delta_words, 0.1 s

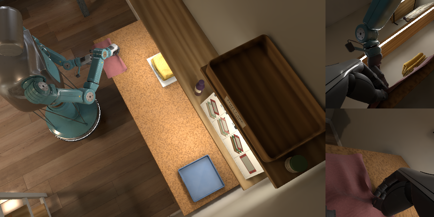R -344 1685 932, 2 100 4, 55 -4 83, 0, tips 17 43 121, 21 57 124, 4 59 124. L -435 1686 888, 86 47 20, -46 88 -11, 0, tips 13 -40 125, 20 -51 126, 4 -50 126. Base. Camera 1698, -1 95 30, 100 1 0

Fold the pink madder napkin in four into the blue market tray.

R left 2 down 1 near 2 tipaway 1 close 1t500505498i500493498m500498499 L right 0 tipaway 0t503479492i500513494m500507496 B500500500
